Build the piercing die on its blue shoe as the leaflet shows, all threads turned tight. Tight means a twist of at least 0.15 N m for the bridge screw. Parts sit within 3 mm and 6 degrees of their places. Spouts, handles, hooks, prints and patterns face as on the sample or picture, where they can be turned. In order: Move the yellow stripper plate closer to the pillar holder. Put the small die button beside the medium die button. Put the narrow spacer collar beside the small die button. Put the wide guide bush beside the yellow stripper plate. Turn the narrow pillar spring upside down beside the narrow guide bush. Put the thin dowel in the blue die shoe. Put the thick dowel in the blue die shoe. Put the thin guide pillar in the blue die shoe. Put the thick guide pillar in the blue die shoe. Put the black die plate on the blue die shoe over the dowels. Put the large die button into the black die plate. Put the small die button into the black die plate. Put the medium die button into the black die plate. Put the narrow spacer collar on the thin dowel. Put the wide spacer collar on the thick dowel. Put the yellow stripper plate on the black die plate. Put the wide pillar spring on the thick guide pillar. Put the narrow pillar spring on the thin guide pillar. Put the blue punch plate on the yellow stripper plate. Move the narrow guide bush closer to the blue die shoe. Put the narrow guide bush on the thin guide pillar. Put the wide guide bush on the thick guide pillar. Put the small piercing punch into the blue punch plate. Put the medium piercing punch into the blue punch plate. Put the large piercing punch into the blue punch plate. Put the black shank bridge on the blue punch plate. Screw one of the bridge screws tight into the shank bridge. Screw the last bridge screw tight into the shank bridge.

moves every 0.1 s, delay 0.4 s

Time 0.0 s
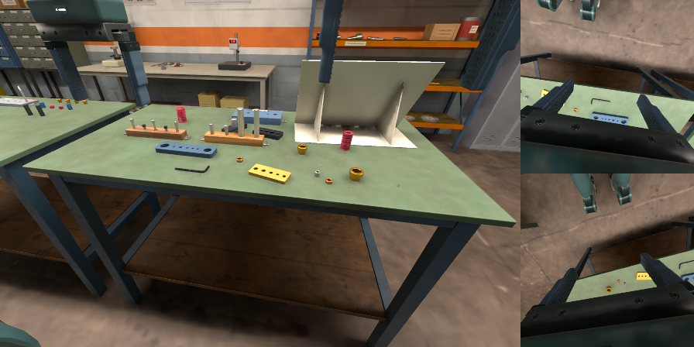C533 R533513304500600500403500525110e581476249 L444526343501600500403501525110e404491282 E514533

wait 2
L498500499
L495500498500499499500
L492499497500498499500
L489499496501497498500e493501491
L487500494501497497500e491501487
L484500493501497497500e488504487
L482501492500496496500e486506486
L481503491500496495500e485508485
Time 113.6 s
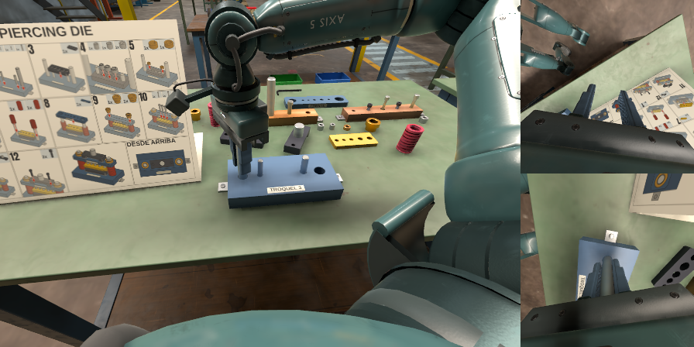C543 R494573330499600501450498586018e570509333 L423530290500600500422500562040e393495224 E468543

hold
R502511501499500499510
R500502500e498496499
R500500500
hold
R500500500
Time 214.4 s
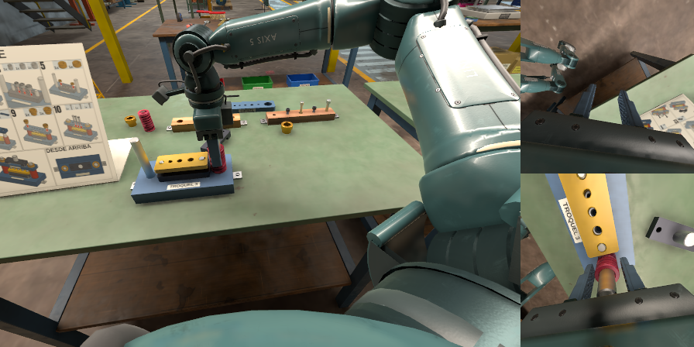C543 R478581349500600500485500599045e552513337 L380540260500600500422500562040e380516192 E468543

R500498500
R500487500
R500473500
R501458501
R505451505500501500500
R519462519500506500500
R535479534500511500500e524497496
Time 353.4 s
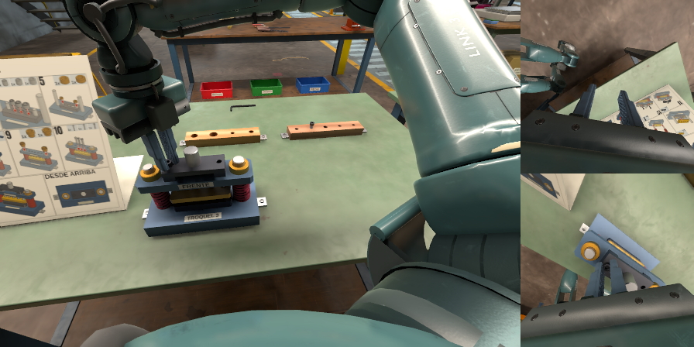C543 R464565323500600500573500569012e538501330 L380540260500600500422500562040e380516192 E468543

R499499500501559500500
R499499500500558501500e496482484
R499499500500554501510
R499499500501534500506
R500499500501512500500
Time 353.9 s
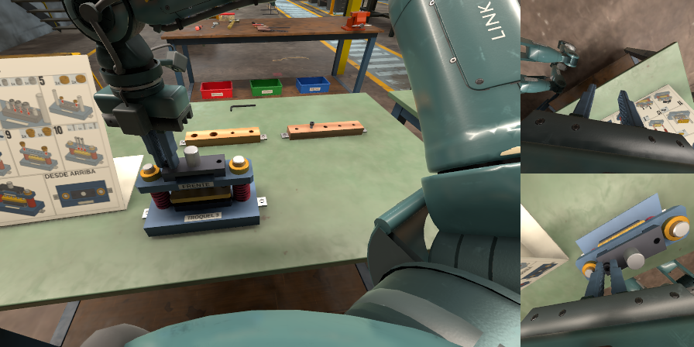C543 R464565323500600500593500464012e537493324 L380540260500600500422500562040e380516192 E468543

R500500500500502500500
R500500500500496500500
R500501500500475500500
R500501500500452500500
R501501500500443499500
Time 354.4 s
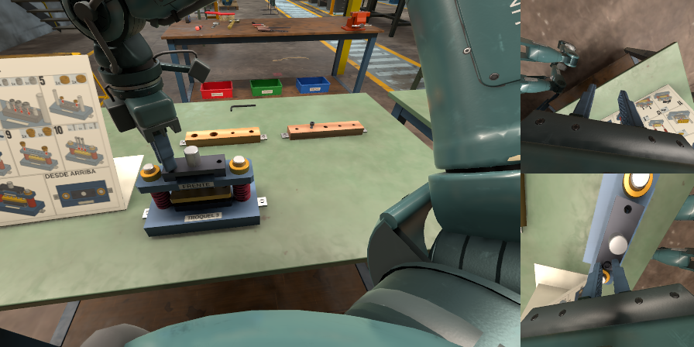C543 R463565324500600500563500422018e536488320 L380540260500600500422500562040e380516192 E468543

R501500500500442499500
R500500500499441500500
R500500501499441500500
R500500501500441500500e501513509
R500500500500441500500
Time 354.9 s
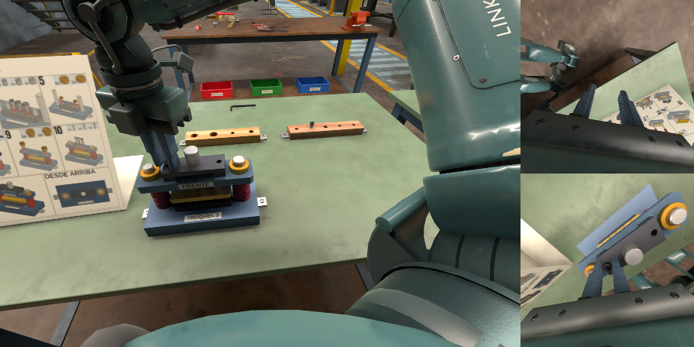C543 R463565323500600500600500492018e537495326 L380540260500600500422500562040e380516192 E468543

R500501499500441500500
R500501500500441500500
R500500500500441499500e499511506
R500500500500442499500
R500500500499442500500
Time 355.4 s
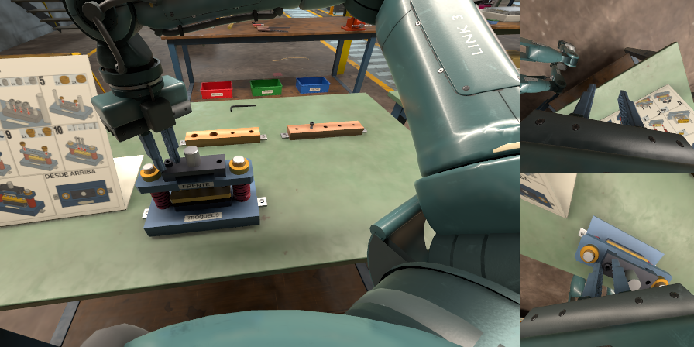C543 R463565323500600500540500592018e538503332 L380540260500600500422500562040e380516192 E468543

R500500500499441500500
R500500500500441500500e499510504
R500500500500441500500
R500500500500441500500
R500501500500441499500e498508503
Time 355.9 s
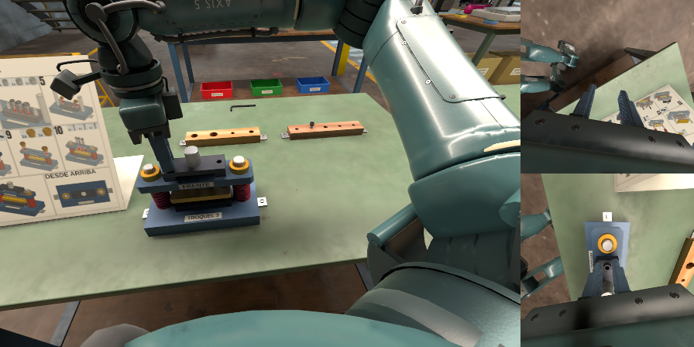C543 R463565323500600500444500583018e538511336 L380540260500600500422500562040e380516191 E468543

R500501500500441499500
R500500500499441499500
R500500501499441499500
R500500500499441500500
R500500499500441500500e499507502
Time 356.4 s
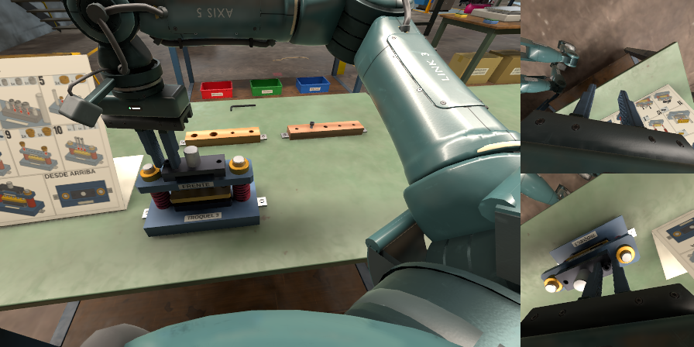C543 R463565323500600501401500486018e537516338 L380540260500600500422500562040e380516192 E468543

R500500500500446500500
R500500500500466500500
R500501500500488500500
hold
R500500500
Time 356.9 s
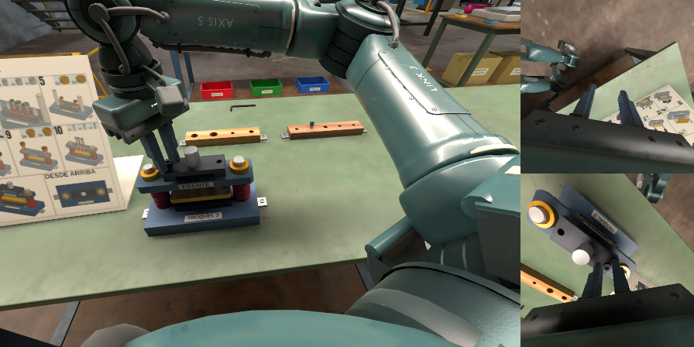C543 R463565323500600500467500406018e537521339 L380540260500600500422500562040e380516192 E468543

R500500500500500500482
hold
hold
hold
R500500500500505500500
R500500500500525500500
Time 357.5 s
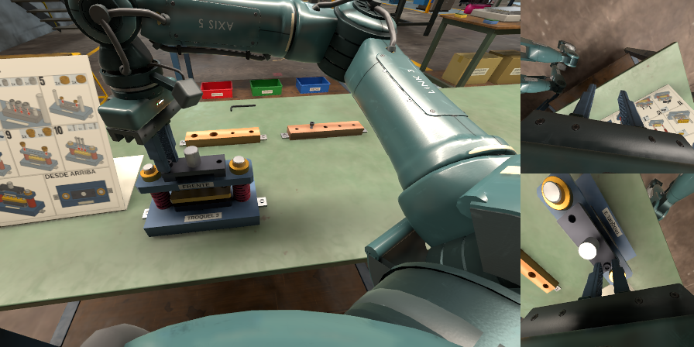C543 R463565323500600500478500403012e537522339 L380540260500600500422500562040e380516192 E468543

R500500500500547500500e502492498
R500500500500557500500
R500500500501559500500
R500500500501559500500e502489497
R500500500501559500500
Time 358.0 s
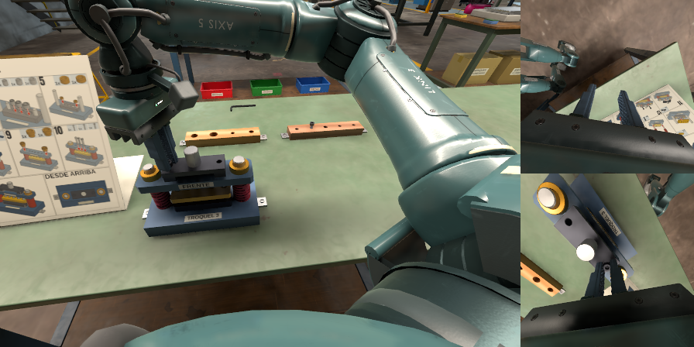C543 R463565323500600500453500412011e537520339 L380540260500600500422500562040e380516192 E468543

R499500500501558500500
R499500500500558501500e501489496
R499500500500559501500
R499500500501559501500
R499500500501559501500e500487494
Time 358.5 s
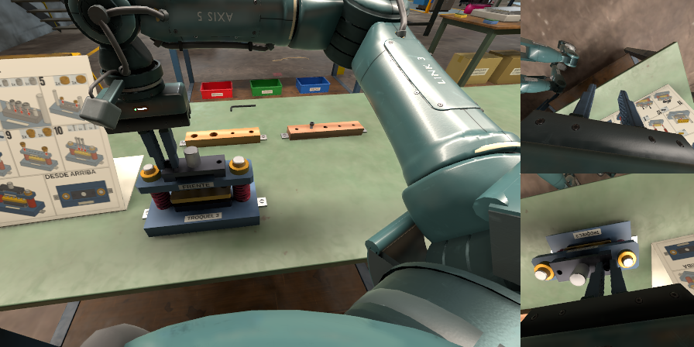C543 R463565323500600500400500504011e537515337 L380540260500600500422500562040e380516192 E468543

R499500500501559501500
R499499500501559501500
R499499500501559500500
R499499500501559500500e499485492
R499499500501559501500
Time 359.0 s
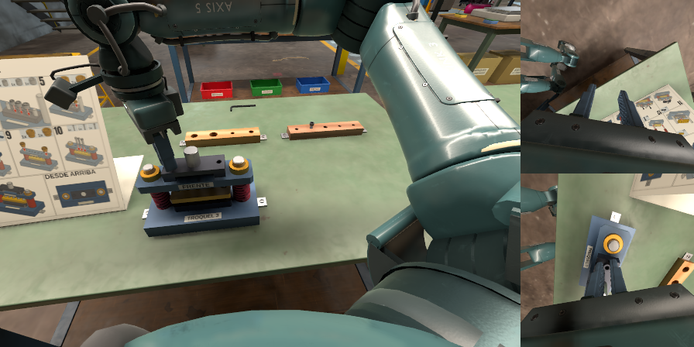C543 R464565323500600500460500591011e538508335 L379540260500600500422500562040e380516192 E468543

R499499500501559501500
R499499500501559500500e498485490
R499499500501558500500
R499499500501559500500
R499499500501559500500e496483487
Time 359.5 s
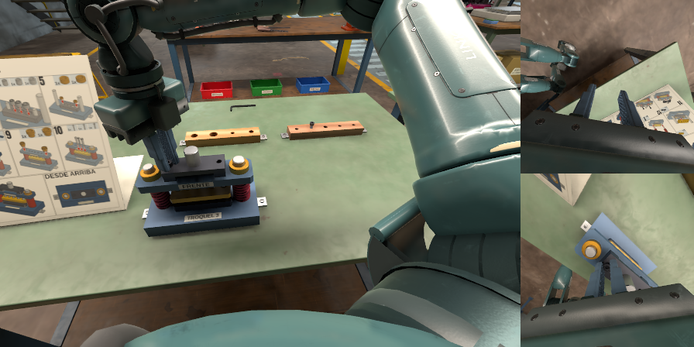C543 R464565323500600500565500576011e538502331 L380540260500600500422500562040e380516192 E468543

R499499500501559500500
R499499500500559500500
R499499500500555501500
R499499500500535500500
R499499500500513500500
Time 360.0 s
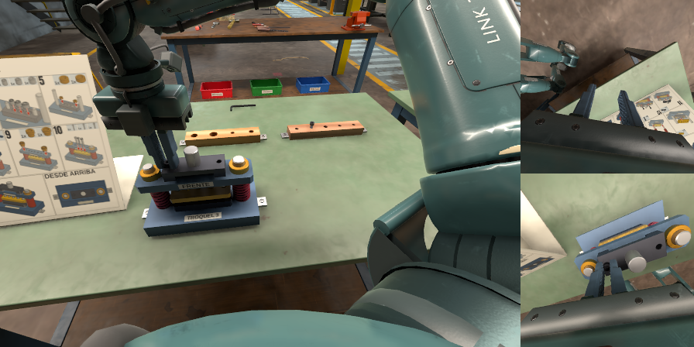C543 R464565323500600500597500475012e537493325 L380540260500600500422500562040e380516192 E468543

hold
hold
R500499500500500500510
R500499500500500500506
hold
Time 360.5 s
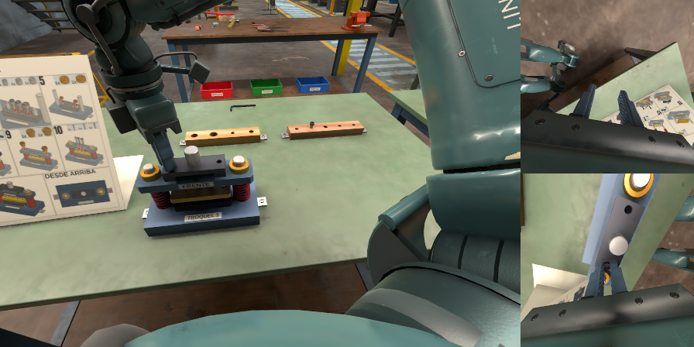C543 R463565323500600500563500422012e536489321 L380540260500600500422500562040e380516192 E468543

hold
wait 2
R500500500500484500500
R500500500500468500500e502506506
R500501501500463500500
R500500500500465500482
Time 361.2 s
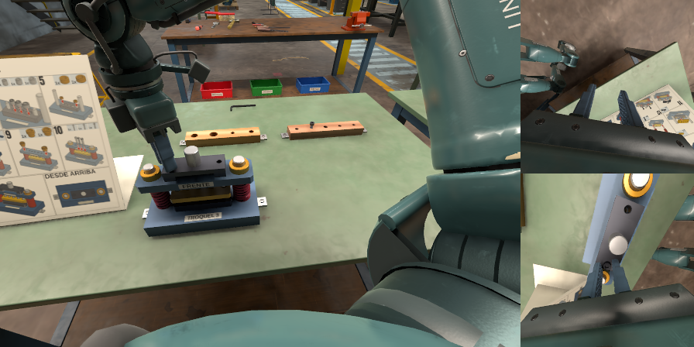C543 R463565323500600500563500422018e536489321 L380540260500600500422500562040e380516192 E468543

R500500500500478500500
hold
R499500501500499500500
hold
R499500501500504500500
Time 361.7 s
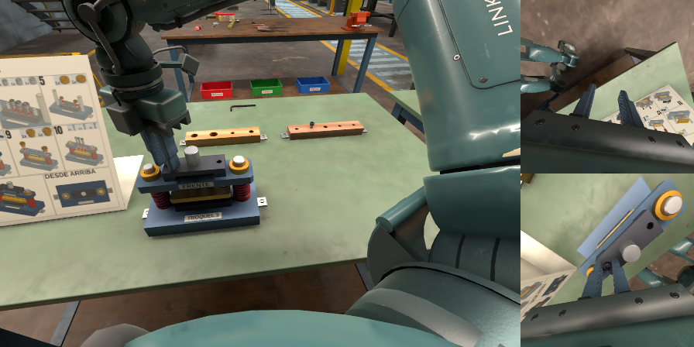C543 R464565323500600500594500466012e537493325 L380540260500600500422500562040e380516192 E468543

R499500501500508500500
R499500501501510501500
R499500500501511501500
R499500500500511500500
R499500500500512500500
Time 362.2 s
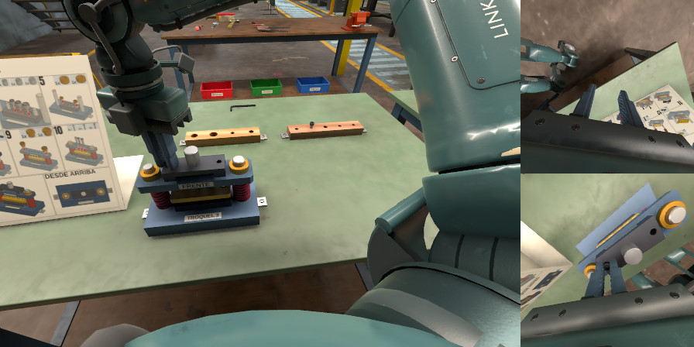C543 R464565323501600500594499466011e537493325 L380540260500600500422500562040e380516192 E468543

R499500500500518500500
R499500500500525501500
R499500500500528501500
R499500500500528500500
R500500500500528500500
